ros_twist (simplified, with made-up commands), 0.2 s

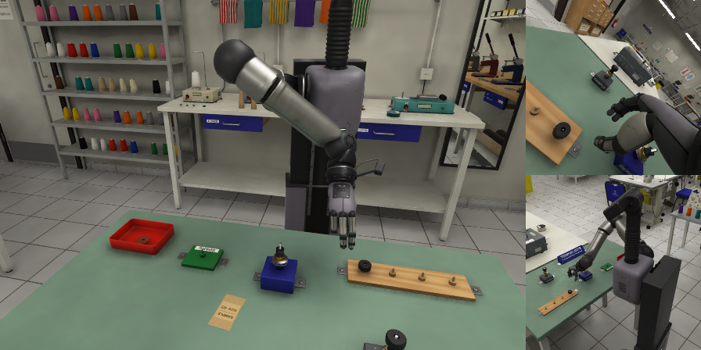R 466 -13 103, 12 9 -99, 98 -19 10, 37, tips 13 14 105, 20 64 105, 5 64 105, -8 34 56. Base. Camera 1029 -161 501, -91 -5 -42, -5 100 0

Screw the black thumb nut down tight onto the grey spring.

twist: {linear: {x: -0.009, y: 0.070, z: -0.049}, angular: {x: -0.20, y: 0.13, z: 0.66}}
gripper: {position: 0.037}
thumb: {thumb_x: 0.000, thumb_y: 0.000, thumb_z: 0.000}
index: {index_x: 0.000, index_y: 0.000, index_z: 0.000}
middle: {middle_x: 0.000, middle_y: 0.000, middle_z: 0.000}
ring: {ring_x: 0.000, ring_y: 0.000, ring_z: 0.000}
cmd_vel: {linear: {x: 0.000, y: 0.000}, angular: {z: 0.00}}
